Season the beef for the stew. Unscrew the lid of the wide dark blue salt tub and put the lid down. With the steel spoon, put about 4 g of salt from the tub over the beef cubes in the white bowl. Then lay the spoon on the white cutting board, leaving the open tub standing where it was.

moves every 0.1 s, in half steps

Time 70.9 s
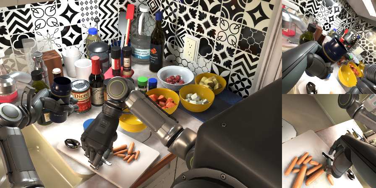C535 R471687421488599505455500411009t520536628i521574629m507552585r488548575l474548568e550654397 L447653452583542535541495409003t517461645i526435646m506446645r485435643l467407630e454648336

Rt500499500m500499504r500500502l500500502
Rm500500503r500500502
R503496499r500500503
R503492499l500499501
R503482499
R503466502l501499501
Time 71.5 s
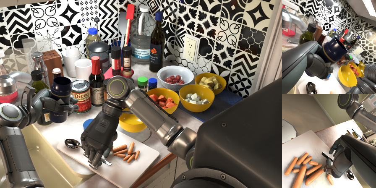C535 R471686421488599505455500411010t520536628i521576629m508551588r489548579l474547570e550654397 L447653452583542535541495409003t517461645i526435646m506446645r485435643l467407630e454648336

R504448505
R506430509
R509418513
R508416514
R508426514
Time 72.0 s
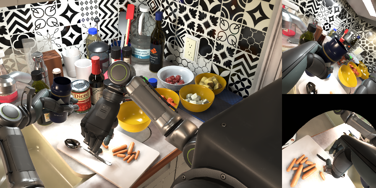C535 R472672423488599505455500411010t520536628i521576629m508551588r489548579l475546571e548651401 L447653452583542535541495409003t517461645i526435646m506446645r485435643l467407630e454648336

R507444511
R505466508
hold
hold
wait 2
Rt500500501i500501502
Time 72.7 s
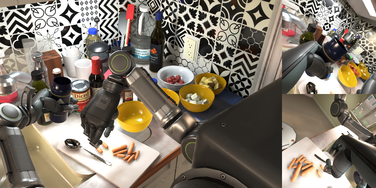C535 R472667425488599505455500410010t520536628i521576629m508551588r489548579l475546571e547649405 L447653452583542535541495409003t517461645i526435646m506446645r485435643l467407630e454648336

Rt501495507i499508511m499501510
Rt501482518i500524519m498509533
Rt501462519i503538517m498538554
Rt499462512i505538507m499566549
Rt498471502i507522500m500555528
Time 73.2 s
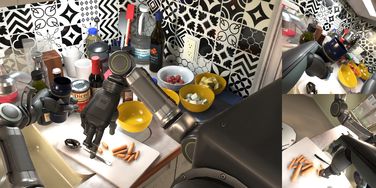C535 R472667425488599505455500411095t521497649i524620650m505599648r489548579l475546571e547649405 L447653452583542535541495409003t517461645i526435646m506446645r485435643l467407630e454648336

Rt497487498i506509498m503535505
Rt498493499m502516500
hold
hold
hold
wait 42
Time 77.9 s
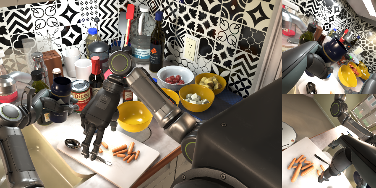C535 R472667425488599505455500411115t518487647i528621650m507624649r489548579l475546571e547649405 L447653452583542535541495409003t517461645i526435646m506446645r485435643l467407630e454648336

R509494501499508502500t500507502i500499500m500498500
R514490504498518503500t500510502i500497500m500495500
R524482508494534506500t500509501i500498500m500492500
R532476513493548507500i500501499m500490500
R540468515492560509500t499502500i500504498m500496500
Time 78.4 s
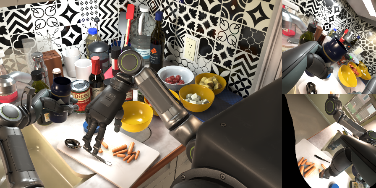C535 R475664426487599505440496420099t518497648i528613652m507615649r489548579l475546571e551652404 L447653452583542535541495409003t517461645i526435646m506446645r485435643l467407630e454648336

R546464517491566511500t499502500i500505498m500496500
R549460519488570511500t500501500i501509498m501500500
R553458521488572511500t500506501i501507499m500497500r500500498l500500499
R556456523489574510500t500500499m500499500r499500500l500500501
R555452525489574510500i500500499l500500501
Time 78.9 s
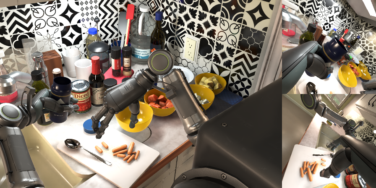C535 R485657430482598505411486457097t518501648i528619650m507612649r488548578l475546571e562660402 L447653452583542535541495409003t517461645i526435646m506446645r485435643l467407630e454648336

R554450527489572510500i500498499r500500501l500500501
R552446530489572510500t500499500i500497499
R546444531489572507500i500497500
R540442534489574507500i500496500
R527440536487574506500i500497500 L503498499
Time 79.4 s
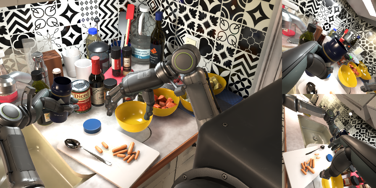C535 R493648436480598507402480500097t518499648i528614649m507612649r488548579l475546571e569663400 L447653452583542535541495409003t517461645i526435646m506446645r485435643l467407630e454647336

R515440540484574507500 L506498499
R500438542482572506500 L515500502
R486440545482572506500 L524502508
R468442548482570503500 L536506513
R453444549478570501500 L546508517
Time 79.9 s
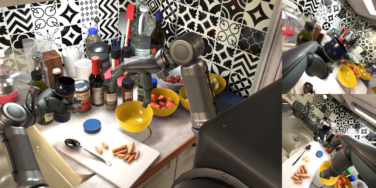C535 R492636446479598505417480552096t518499648i528612649m507612649r488548579l475546571e562659402 L450653453583542535541495409003t517461645i526435646m506446645r485435643l467407630e456648337

R436446550477570500500 L556510521
R422448550474570500500 L560512521
R410452550475568499500 L563512523
R404458548473566497500 L563512523
R406468541476558497500 L561510524
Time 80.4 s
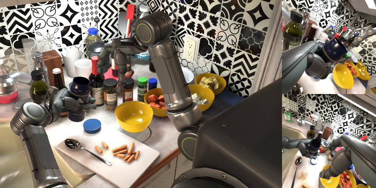C535 R476627455480598496449493586096t518499648i528612649m507612649r488548579l475546571e544646406 L462656458583542535541495409003t517461645i526435646m506446645r485435643l467407630e465651340

R416480533480550497500 L557510522
R437492522487536499500 L548508518
R457502513491522499500 L539506513
hold
R490504501
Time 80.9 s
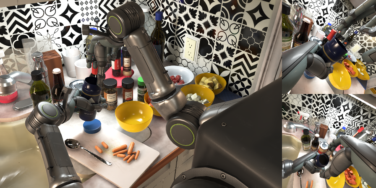C535 R466626459480598491467502594096t518499648i528612649m507612649r488548579l475546571e536636409 L469658461583542535541495409003t517461645i526435646m506446645r485435643l467407630e471652343

R497500498500502500500
hold
R501498498
hold
R503500499t500502500i500498500m500499500
R501506498t500505500i500495500m500495500
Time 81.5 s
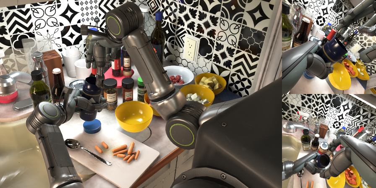C535 R465626459480598491468502595094t518500648i528611649m507612649r488548579l475546571e535636409 L469658461583542535541495409003t517461645i526435646m506446645r485435643l467407630e472652343

R499514497t500505500i500495500
R495524497t500505500i500495500m500495500
R493532496503500499500t500505500i500495500m500495500
R493536496t500505500i500495500m500495500
R494534494t500505500i500495500m500495500
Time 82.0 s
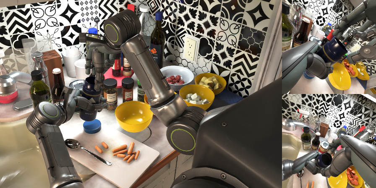C535 R464632459480598492468501595078t518508648i528603649m507604649r488548579l475546571e536638406 L469658461583542535541495409003t517461645i526435646m506446645r485435643l467407630e472652343

R496524495t500505500i500495500m500495500
R499516497t500504500i500495500m500495500
R501508498t500504500i500495500m500495500
Rt500504500i500495500m500495500
Rt500504500i500495500m500495500
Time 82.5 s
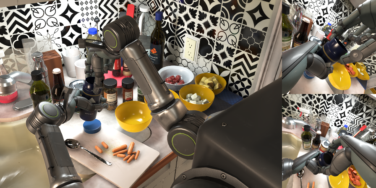C535 R463635459480598492468501595064t518514648i528595649m507596649r488548579l475546571e536640404 L469658461583542535541495409003t517461645i526435646m506446645r485435643l467407630e472652343

Rt500504500i500495500m500494500
Rt500504500i500495500m500494500
Rt500504500i500495500m500494500
Rt500504500i500495500m500494500
Rt500504500i500495500m500494500
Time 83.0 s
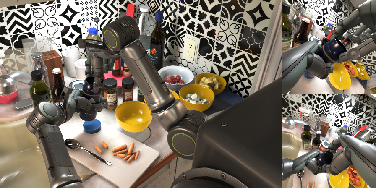C535 R463635459480598492468501595050t518520648i528588649m507587650r488548579l475546571e536640404 L469658461583542535541495409003t517461645i526435646m506446645r485435643l467407630e472652343

Rt500504500i500495500m500494500
Rt500499500i500499500m500499499
Rt501511498i500496499m500494498r500500498l500500499 L503496499
Rt502524495i499490498m500489496r500500496l501500497
Rt503533492i498485497m500484495
Rt502531492r500500496l501501497
Rt502532492i498484496m499482494r500500497l501501497
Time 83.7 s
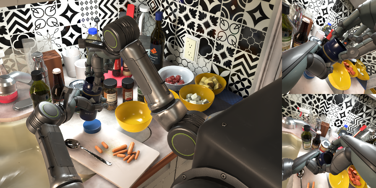C535 R463635459480598493468501595045t518523648i528585649m508585649r488548575l475547568e536640404 L469658461583542535541495409003t517461645i526435646m506446645r485435643l467407630e472652343

Rr500500497
Rr500500497l500501497
Rr500501497l500500497
hold
Rr500501497l500501497
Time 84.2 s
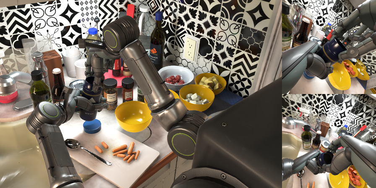C535 R463635459480598492468501595044t518523648i528584649m507585649r489548570l475548564e536640404 L469658461583542535541495409003t517461645i526435646m506446645r485435643l467407630e472652343

Lt503478493i498511496r500502500l500501500
Rr499501497 Lt501493498i499504499m500501500r500501500
Lt500501500i500499500m500499500r500499500l500499500
Rr499502499l500501499
Lt501499500i501499500m500498500l500498500
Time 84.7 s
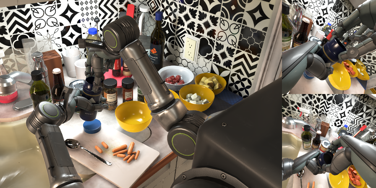C535 R463635459480598492468501595044t518523648i528584649m507584649r488549567l474549561e536640404 L469658461583542535541495409007t516464645i526433647m506445645r485434644l467407630e472652343

Lt501499500r500499500l500498500
Lt501501500i500498500m500497500r500497500l500496500
Lt501506501i500492501m500489502r500490500l501495500
Lt501513502i500484502m500486502r500484500l500490500
Lt501519502i500478501m499475503r501488501l500490499
Lt501517502i499484501r500487501l500490498
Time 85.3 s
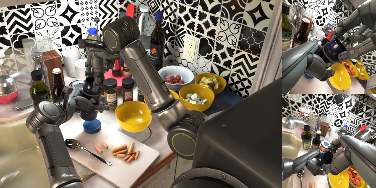C535 R463635459480598492468501595044t518523648i528584649m507584649r488551567l474550561e536640404 L469658461583542535541495409036t518477647i527417649m506429648r485419644l467395630e472652343

Lt500513501i499488500m499480501r500486501l500491497
Lt500510501i499491501m500482501r500486500l500490496
Lt500510500i499490500m500483500r500486500l500491496
Lt500510500i499490500m500485500r500487500l500491496
Lt500509500i500490500m500489500r500489500l500493497
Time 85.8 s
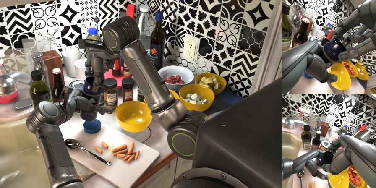C535 R463635459480598493468501595044t518523648i528584649m507584649r488551567l474550561e536640404 L469658461583543535541495409079t518495648i525399649m505399649r485399645l467381625e472652343

hold
Lt500502500l500498499
Lt500499500l500501501
Lt500497500
Lt500497500
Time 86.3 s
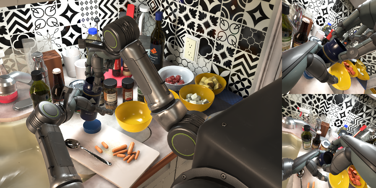C535 R463635459480598493468501595044t518523648i528584649m507584649r488551567l474550561e536640404 L469658461583543535541495409089t518500648i525392649m505393649r485392645l467378623e472652343

Lt500497500l500502501
hold
Ll500502501
Lt500499500
Ll500502501
Ll500502501
Ll500502501
Ll500502501
Ll500502501
Rt501533491m500484495r500501499 Ll500503501
Ll500503501
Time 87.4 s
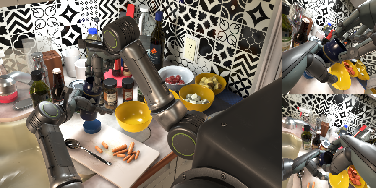C535 R463635459480598493468501595044t518523648i528584649m507584649r488551567l474550561e536640404 L469658461583543535541495409086t518496648i525392649m505393649r485392645l467385626e472652343

Ll500502501
L498496496l500502501
L491496492
L473492486l500503501
L457486478
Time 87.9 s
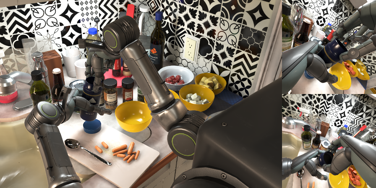C535 R463635459480598493468501595044t517523648i528584649m507585649r488551567l474550560e536640404 L468658461583543535541495409086t518496648i525392649m505393649r485392645l467389628e471652342

R504496500 L438482471
R508492503 L423478464l501502501
R519486507503502499500 L419476464
R533476516504504498500 L421478465l501500500
R551466527508504495500 L432480469l500499500
